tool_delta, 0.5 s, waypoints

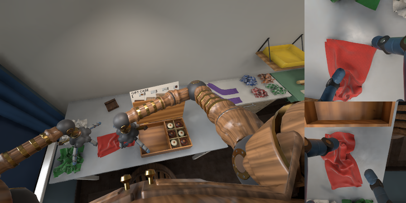R -142 811 245, 1 100 0, -57 1 -82, 74, tips 0 -53 179, 146 0 158, 0 41 179, -146 0 158. L -452 881 242, 0 100 0, -95 0 32, 77, tips 0 54 179, 146 0 157, 0 -43 179, -146 0 157. Base. Camera 1010, 0 83 56, 100 0 0

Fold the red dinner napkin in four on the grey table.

R481513507500499511462t500524499i500500500m500485499r500500500 L492501504500500491461t500476500i500500500m500516500r501500500 B500500500
